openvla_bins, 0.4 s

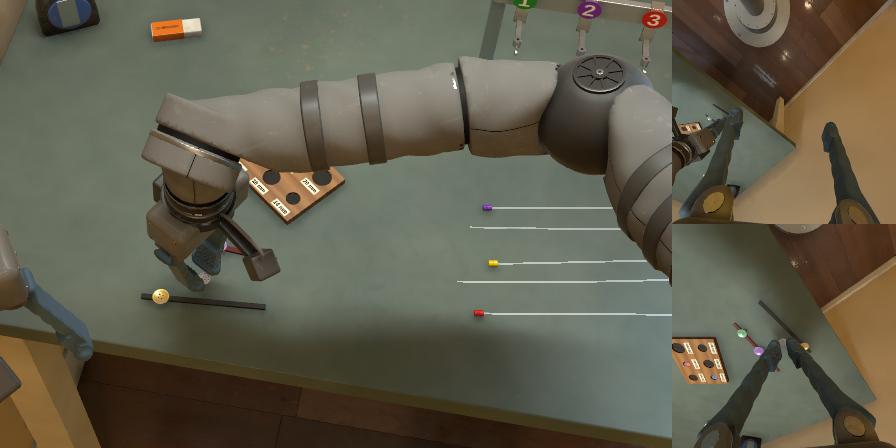R -145 47 1177, -11 47 88, -62 66 -43, 9. L -268 114 873, -3 52 85, -92 33 -23, 124. Camera 1082, 3 -52 -85

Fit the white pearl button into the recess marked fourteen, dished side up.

171 80 160 126 145 153 18 128 128 128 128 128 128 255
